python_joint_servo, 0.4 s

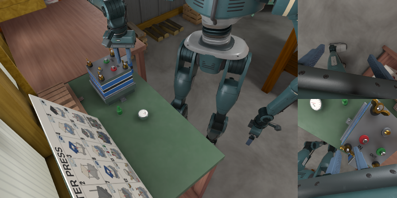R joints 62 70 -62 128 -96 97 35, 348 -282 1041, 0 0 -100, 35 -94 0, 32. L joints 6 35 -93 50 -162 15 -25, 97 327 495, -1 -1 -100, 99 -17 -1, 110. Torso joints 487. Camera 853 134 1533, -55 -35 -75, -46 88 -7
right.servo_j([1.084, 1.230, -1.074, 2.239, -1.676, 1.690, 0.610])
right.gripper.move(0.032)
left.servo_j([0.110, 0.605, -1.629, 0.873, -2.824, 0.269, -0.430])
left.gripper.move(0.110)
torso.move(0.487)

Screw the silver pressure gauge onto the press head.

right.servo_j([1.147, 1.049, -1.082, 2.137, -1.685, 1.777, 0.534])
right.gripper.move(0.057)
left.servo_j([0.111, 0.605, -1.630, 0.872, -2.822, 0.269, -0.431])
